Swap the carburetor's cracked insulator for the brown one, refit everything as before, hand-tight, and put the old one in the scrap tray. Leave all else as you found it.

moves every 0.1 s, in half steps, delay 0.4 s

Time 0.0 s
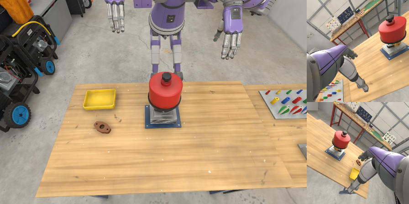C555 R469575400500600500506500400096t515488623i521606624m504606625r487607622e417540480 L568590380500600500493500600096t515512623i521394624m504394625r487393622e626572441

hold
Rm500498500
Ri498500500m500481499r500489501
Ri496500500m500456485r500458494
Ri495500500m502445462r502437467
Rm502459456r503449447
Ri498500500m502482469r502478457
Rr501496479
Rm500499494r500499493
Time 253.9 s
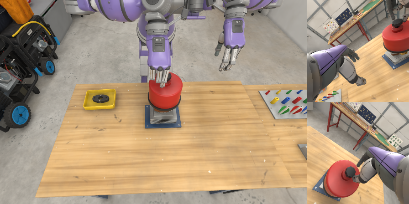C555 R509591335500600501504501400023t510519624i515570625m506544574r490540566e438552390 L564591361500600500496500600070t515495624i524410625m506411625r490460566e624560429

R474500552t503504499
R448498520t498500500e450496514
R438500500e444500516
R428502490t497498500i498495499e444504516
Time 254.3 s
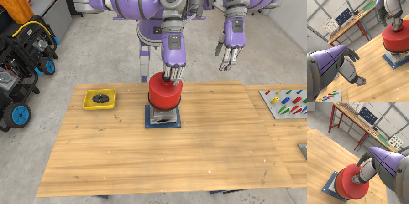C555 R519591340500600501504501400022t516520625i515572625m506544574r490540566e446550389 L565591361500600500496500600070t515495624i524410625m506411625r490460566e624561429

R450502466i498486499e476510504
R486500438i499488499e512510492
R528502446i499498500
R552502480i500501500
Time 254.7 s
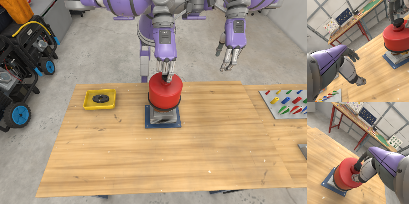C555 R510590344500600500505500400027t516522624i516584626m506544574r490540566e438549391 L565591361500600500496500600070t515495624i524410625m506411625r490460566e624561429

R564500500
R566500508t510504501
R552500536t516510501i500501500
R516502562t514515500e490484508
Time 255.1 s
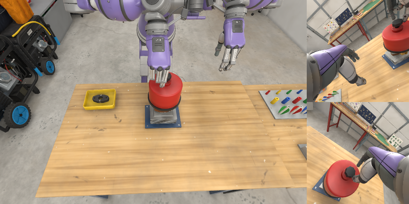C555 R509591335500600501504501400023t510519624i515570625m506544574r490540566e437551391 L564591361500600500496500600070t515495624i524410625m506411625r490460566e624561429

R474500554t503504500e460486514
R446498522t498500500
R438500500t496498500
R428502496i498496500
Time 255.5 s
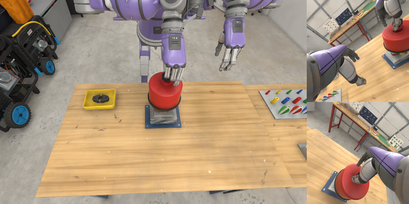C555 R519591340500600501504501400022t516521625i515572625m506544574r490540566e446550389 L565591361500600500496500600070t515495624i524410625m506411625r490460566e624560429

R444502504i497487499
Ri498486499
Ri499496499
Ri500501500
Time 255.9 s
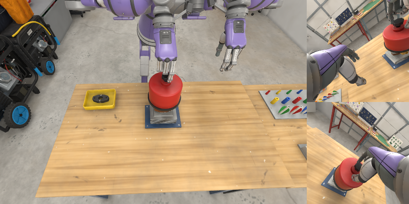C555 R511590344500600500505500400027t516522624i517584626m506544574r490540566e438549391 L565591361500600500496500600070t515495624i524410625m506411625r490460566e624560429

hold
hold
hold
R500498498
